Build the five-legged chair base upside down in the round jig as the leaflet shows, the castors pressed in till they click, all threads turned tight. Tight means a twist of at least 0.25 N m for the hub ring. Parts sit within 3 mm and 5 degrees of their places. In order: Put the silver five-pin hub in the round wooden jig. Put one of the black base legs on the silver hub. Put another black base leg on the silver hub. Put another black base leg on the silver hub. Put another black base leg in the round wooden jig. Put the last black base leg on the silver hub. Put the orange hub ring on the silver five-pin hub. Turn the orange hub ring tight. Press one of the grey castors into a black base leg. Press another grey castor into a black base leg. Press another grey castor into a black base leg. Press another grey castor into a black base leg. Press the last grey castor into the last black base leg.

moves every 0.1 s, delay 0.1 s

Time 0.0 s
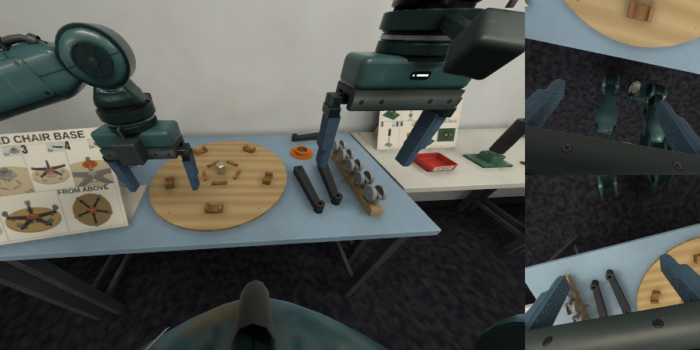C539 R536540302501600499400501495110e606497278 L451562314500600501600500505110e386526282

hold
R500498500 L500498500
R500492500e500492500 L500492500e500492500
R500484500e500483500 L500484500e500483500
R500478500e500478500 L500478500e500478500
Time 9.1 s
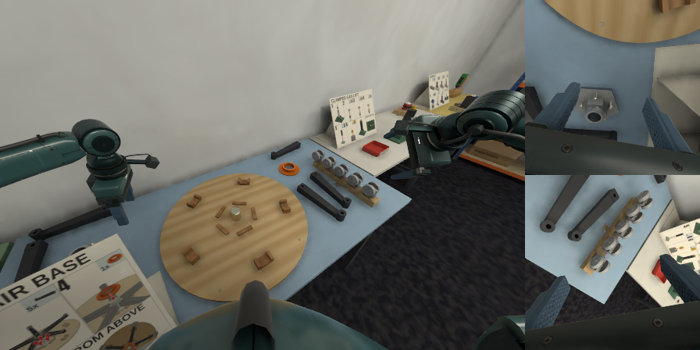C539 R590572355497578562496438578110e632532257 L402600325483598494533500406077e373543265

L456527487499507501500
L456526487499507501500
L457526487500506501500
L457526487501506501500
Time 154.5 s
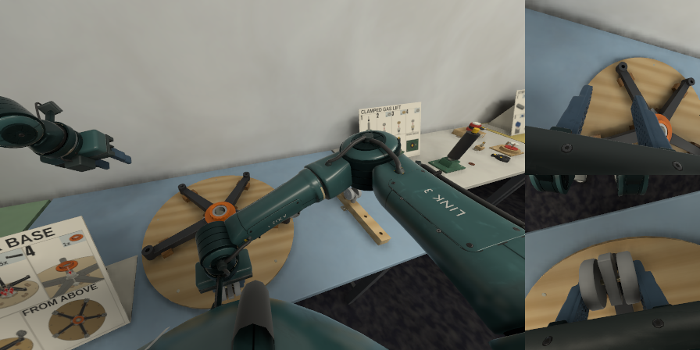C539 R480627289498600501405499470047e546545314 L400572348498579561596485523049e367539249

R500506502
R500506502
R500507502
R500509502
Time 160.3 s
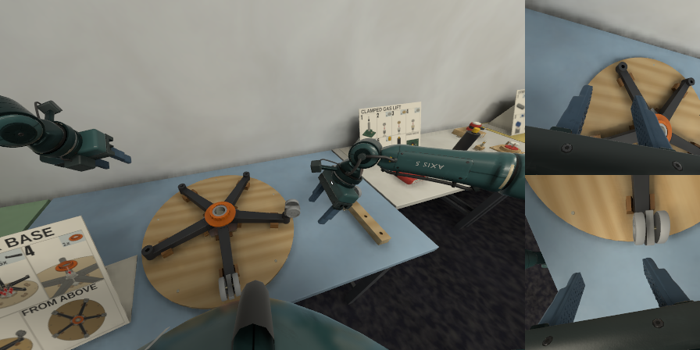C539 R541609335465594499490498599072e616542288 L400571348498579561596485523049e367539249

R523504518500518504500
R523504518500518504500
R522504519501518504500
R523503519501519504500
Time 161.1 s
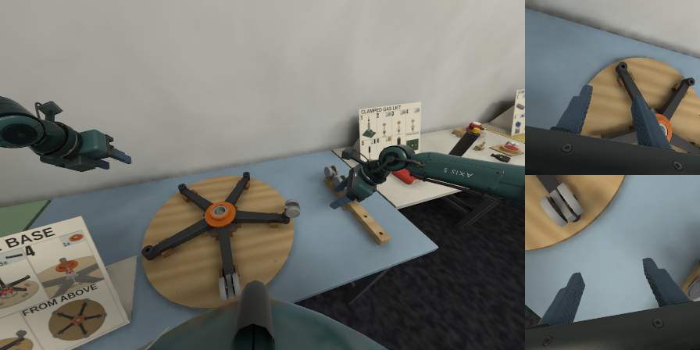C539 R562612353460589523547499588072e623545278 L400572348498579561596485523049e367539249

R524503519502518503500
R524504518502519503500
R524504518502519503500
R524504519503518503500
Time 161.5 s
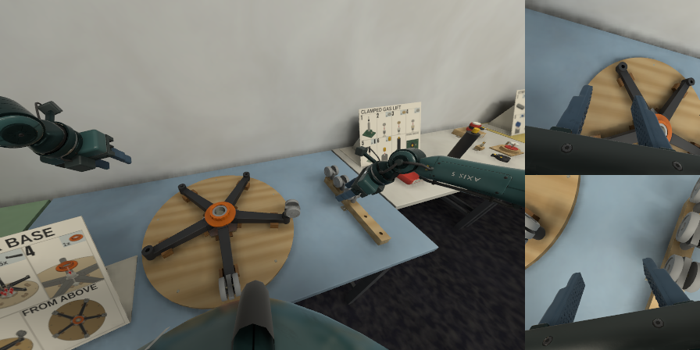C539 R572614361464586536570499571072e624545277 L400572348498579561596485523049e367539249

R524503519503518503500e500497501
R525503518503518502500e499497502
R525502519503518502500
R523503517503517502500
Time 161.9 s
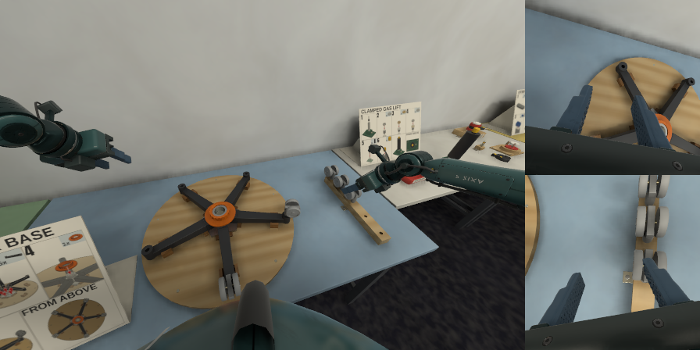C539 R583615370472583548587500550072e624545277 L400572348498579561596485523049e367539249

R521504515503515501500
R516502512502512501500
R511501508502508500500
R505500503501504500500
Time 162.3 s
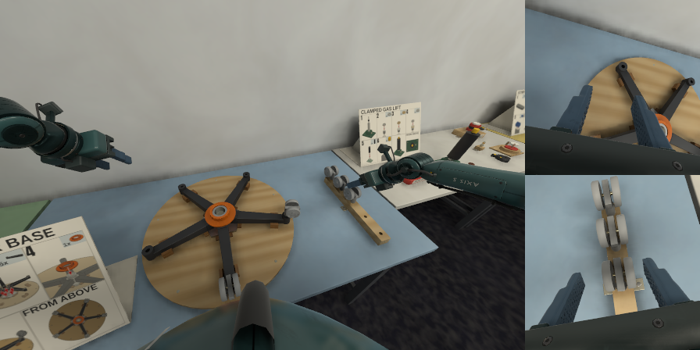C539 R591617376481581556595501531072e623546278 L400572348498579561596485523049e367540249

hold
hold
R497510501499499500491
R495519502498499500500
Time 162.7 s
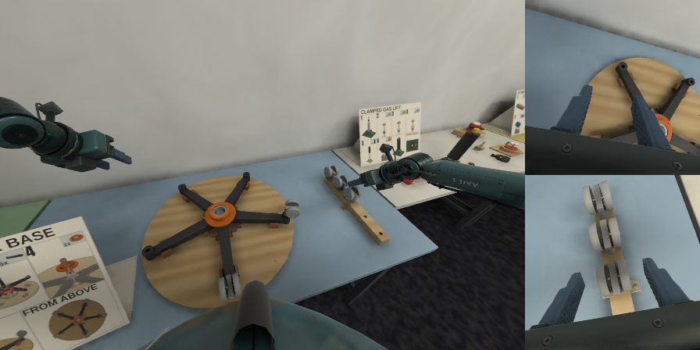C539 R592617376482580557596501529071e623547279 L400572348498579561596485523049e367540249

R496523502498499499500
R499523501
R500523500
R500522500
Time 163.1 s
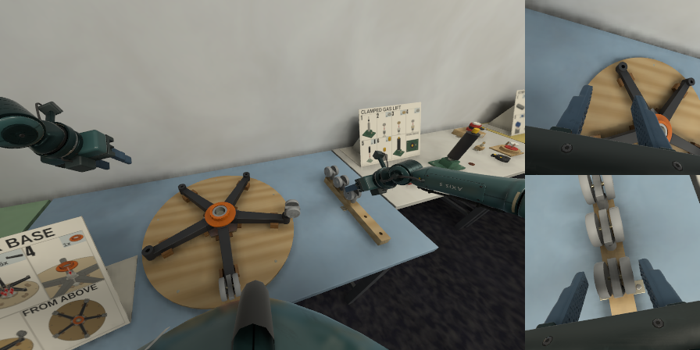C539 R590626377482582555595501530063e620549282 L400572348498579561596485523049e367540248

R499519500
R500516500
R501509500
hold
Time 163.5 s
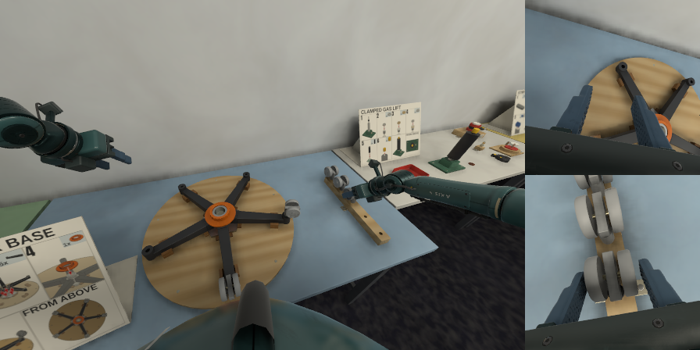C539 R590634377482582555595501530063e619553283 L400572348498579561596485523049e367540249

hold
R500499500500500500460
R500500500500500500460
R500500500500500500460
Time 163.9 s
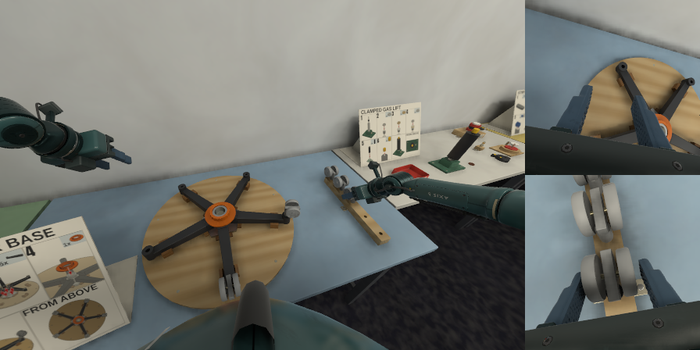C539 R590635377482582555595501530055e618554284 L400572348498579561596485523049e367540249

R500500500500500500460
R500500500500500500490
R500500500500500500490
R500500500500500500490
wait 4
R500484500
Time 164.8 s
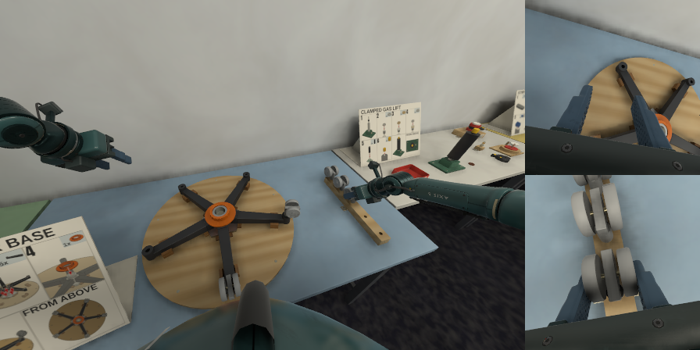C539 R590635377482582555595501530047e618554284 L400572348498579561596485523049e367540249

R497467500
R486459501500499500500e505481497
R473462502500498500500e500482503
R460472503500496500500
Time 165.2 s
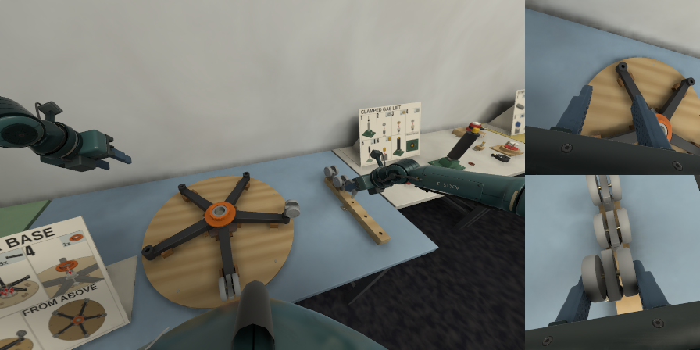C539 R584620377481582555595501531047e620546282 L400571348498579561596485523049e367539249

R452482504500495500500
R448491504500495500500
R446495505501495501500
R447497504501495501500e480499521
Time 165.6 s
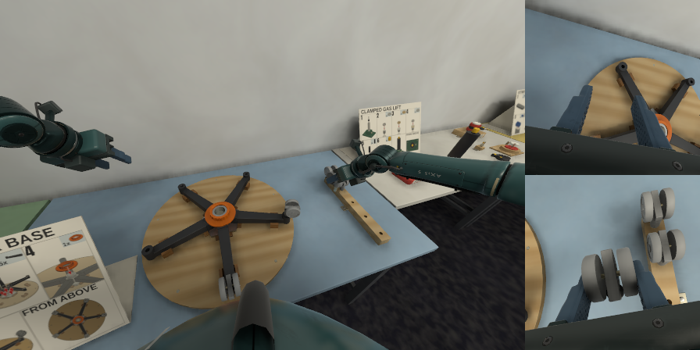C539 R562614379477581553592501538047e614545290 L400572348498579561596485523049e367539249

R448497503501495500500e477498523
R451497504501495500500e476499522
R456498503500495500500
R468497502500497500500
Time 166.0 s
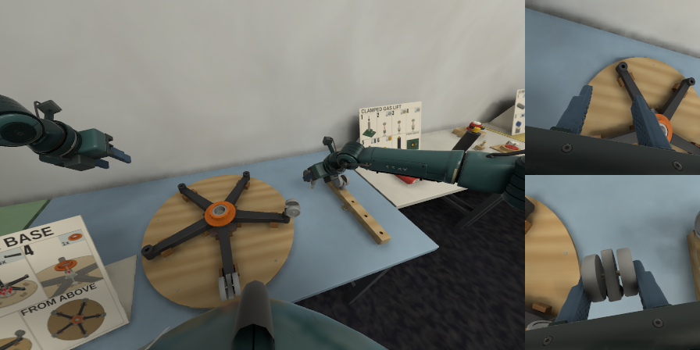C539 R543613380474581552590501544047e606544297 L400571348498579561596485523049e367539249

R479498501501498500500
R490499501
hold
R500500500
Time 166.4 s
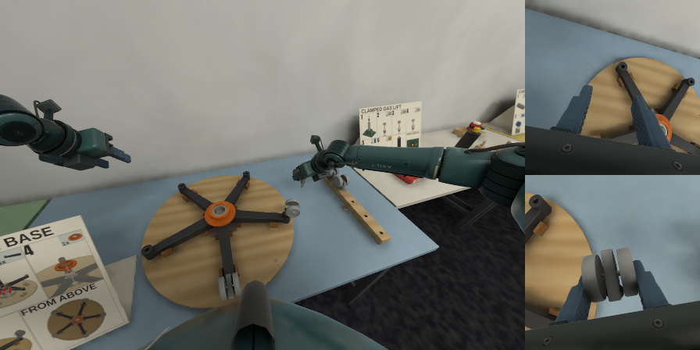C539 R535612381472581552588500547047e601544301 L400571348498579561596485523049e367539249

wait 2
B503504505
B509511515
B515519525
B519525533
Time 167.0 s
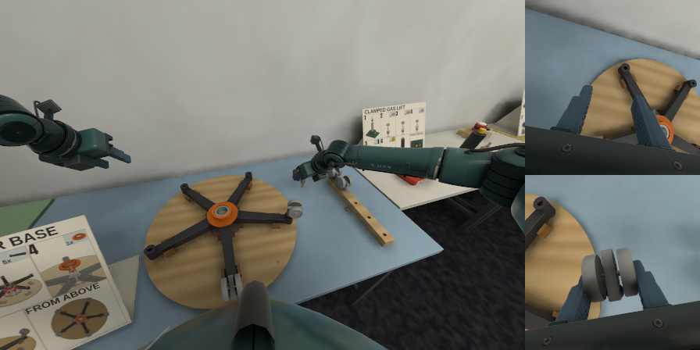C539 R535612381472580552588500547047e600544302 L400570348497579561596485523049e366539249

B522530540
B524533544
B525533544
B524531541
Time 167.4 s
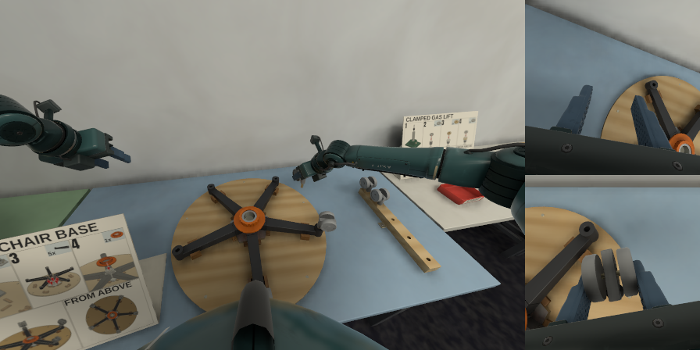C539 R535612380472581552588500547047e598544304 L400571348498579561596485523049e365539248

B521528537
B517523530
B512516521
B506508511
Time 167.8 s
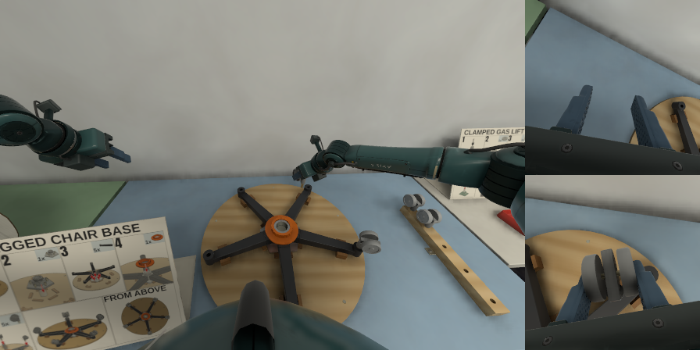C539 R536612380473581552588500547047e600544302 L400571348498579561596485523049e367539248

hold
hold
hold
hold
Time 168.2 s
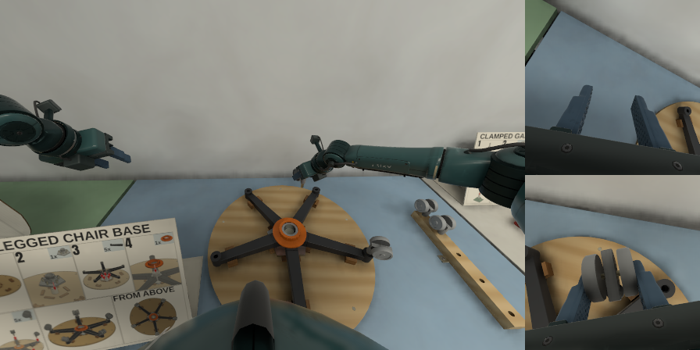C539 R535612381472581552588500547047e601544301 L400571348498579561596485523049e367539249

hold
hold
R498500500
R485500501500499500500
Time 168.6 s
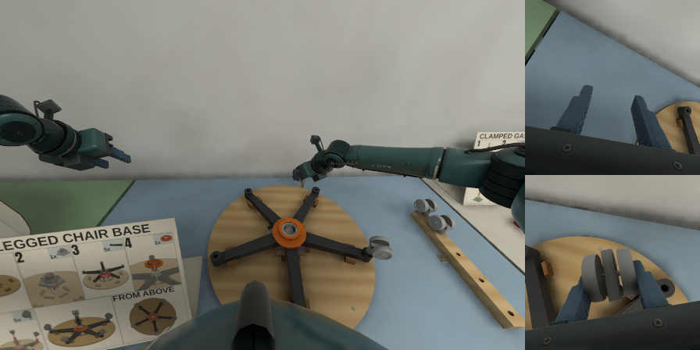C539 R535612381472581552588500547047e601544301 L400571348498579561596485523049e367539249

R471500502500497500500
R460501502501496500500
R453502503501495500500
R451501503501495500500
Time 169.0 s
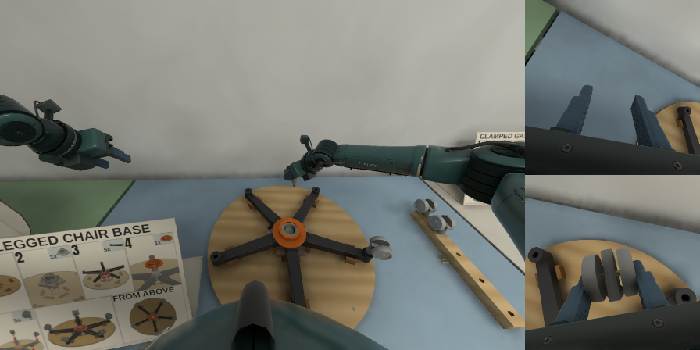C539 R524613381470581551587500550047e594546305 L400571348498579561596485523049e367539249

R451500503501496500500e463501515
R452501503501496500500
R451501503501495500500
R453501503500495500500
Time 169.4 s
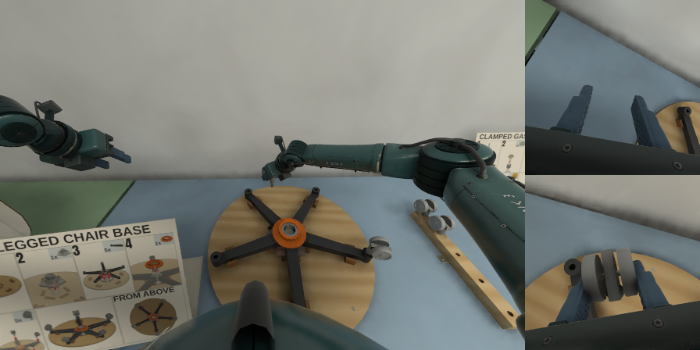C539 R500614383467580550582499557047e574548312 L400571348498579561596485523049e367539249

R455501503500496501500
R465506502501497501500
R476511501501498500500
R489510501
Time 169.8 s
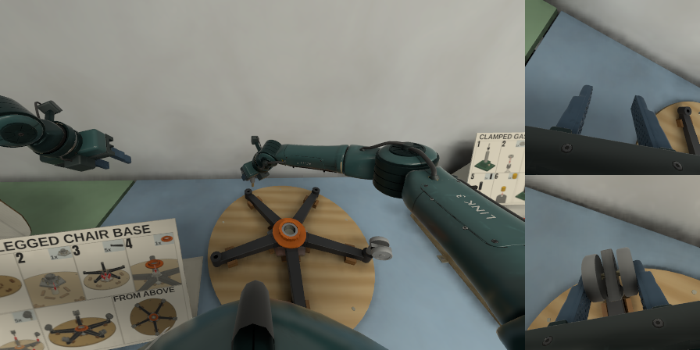C539 R484616383463580548579500561047e562551314 L400571348498579561596485523049e367539249

R497507500500499500500
hold
R500501500
hold
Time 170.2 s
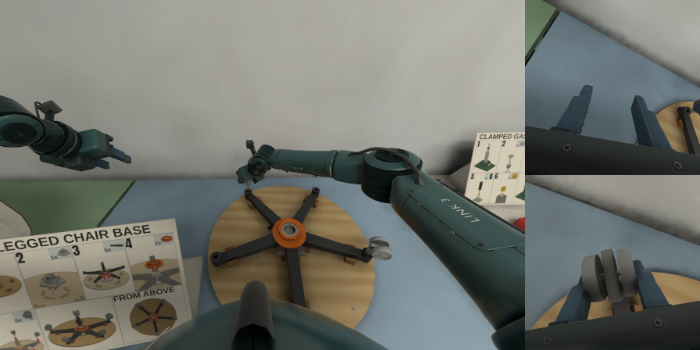C539 R481619383463580547578500562047e559553314 L400571348498579561596485523049e367539249

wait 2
R500500500
R499503499
R499505499
R499505499501500501500
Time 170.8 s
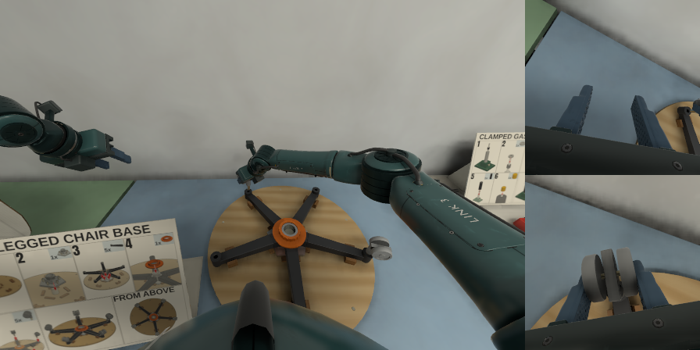C539 R481620383463580547578500562047e558554314 L400571348498579561596485523049e367539249

R499505500
R500505500
R500505500
R500505500
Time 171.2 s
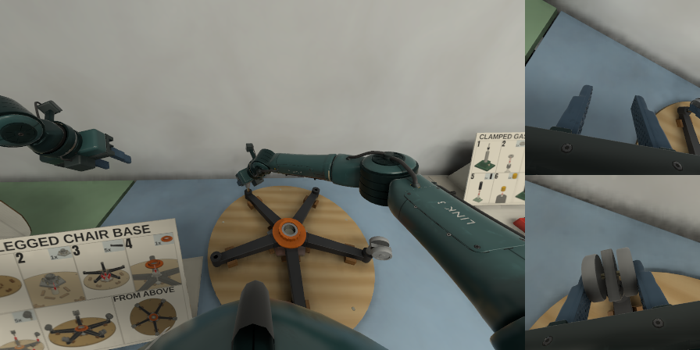C539 R480622383462579548578500562047e558556313 L400571348498579561596485523049e367539249

R500506500
R500505500
R500505500
R500505500
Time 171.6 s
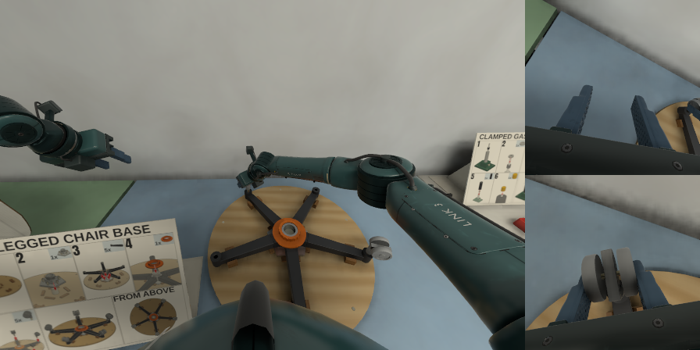C539 R481625383462579548578500562047e557557313 L400571348498579561596485523049e367539249

R500506500
R500506500
R500505500
R500505500
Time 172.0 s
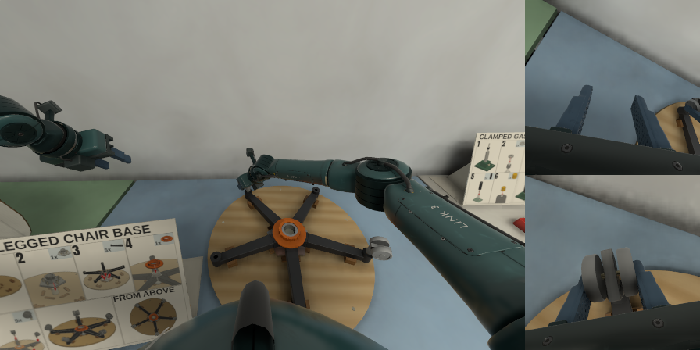C539 R481627383462579548578500562047e557558313 L400571348498579561596485523049e367539249

R500508500
R500510500
R500512500
R500515500
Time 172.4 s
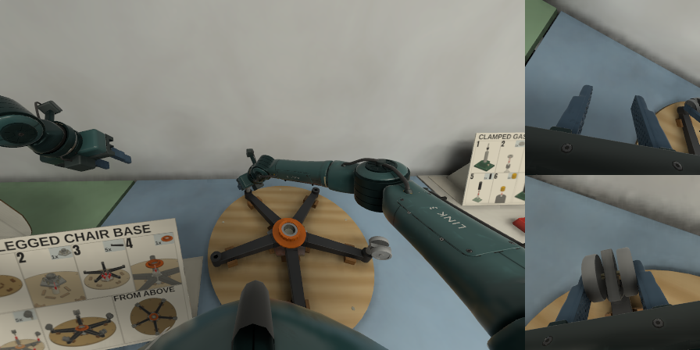C539 R480627384462579548578500562047e556559313 L400571348498579561596485523049e367540249

R501517500
R500501501500500500500
R501501500
hold
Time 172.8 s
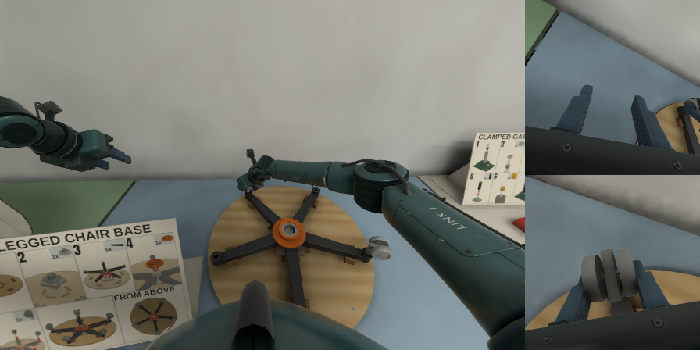C539 R480627383461579548578501562047e557559313 L400572348498579561596485523049e367539249

hold
hold
hold
R501500499500501499500
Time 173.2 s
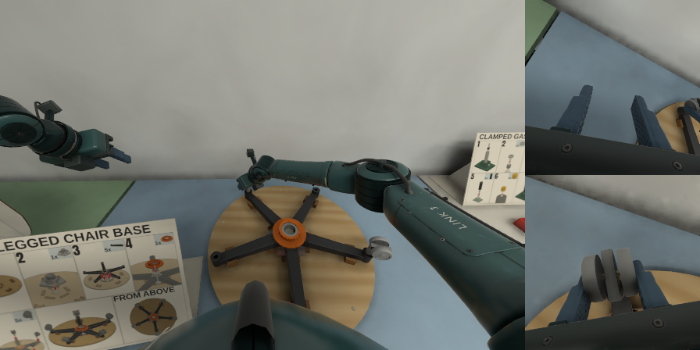C539 R480628384461579548578501562047e557559313 L400571348498579561596485523049e367539249

R501498499
hold
hold
R500499499500500500500
hold
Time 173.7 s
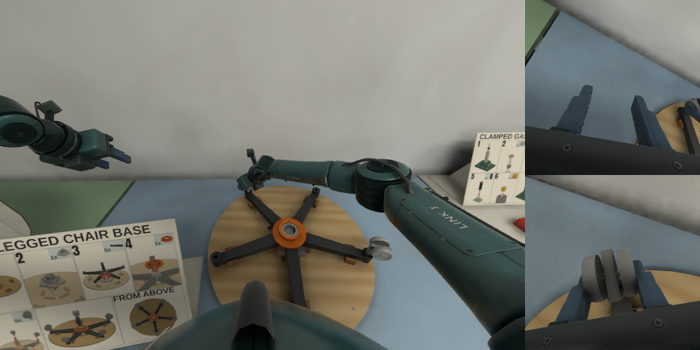C539 R481627383461579548579500562047e557559312 L400571348498579561596485523049e367539248

hold
hold
R500499499500500500515
hold
hold
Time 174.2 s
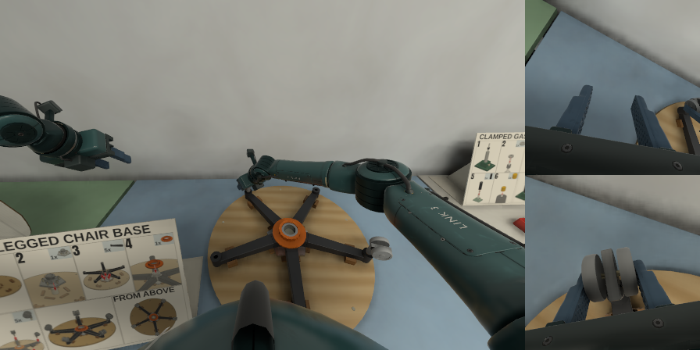C539 R480628383461579548578501562054e557559313 L400571348498579561596485523049e367539249

hold
hold
hold
R502483500500501499500
R506466499
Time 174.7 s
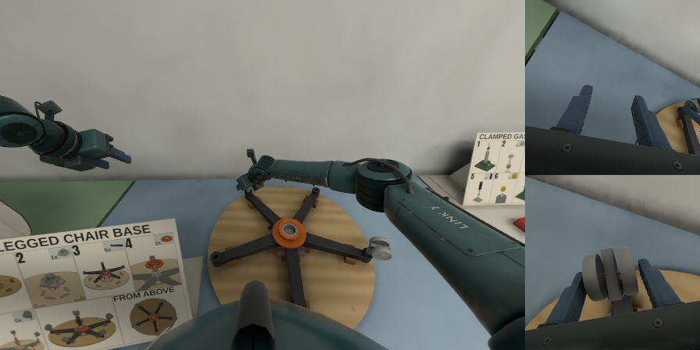C539 R481627383462579548579500562062e558557313 L400571348498579561596485523049e367539249

R516458498500502499500
R527461496499503499500
R539469495499504500500
R547480493499505500500
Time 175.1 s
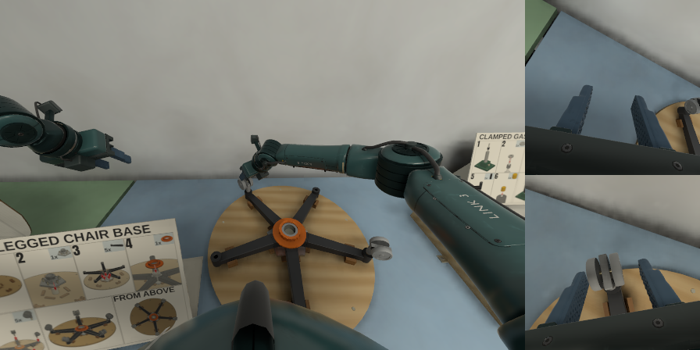C539 R489609382465579550581499559062e572547313 L400571348498579561596485523049e367539249

R551490492499505500500
R553495493499505500500e543490486
R554498493499505500500
R554499492499506500500
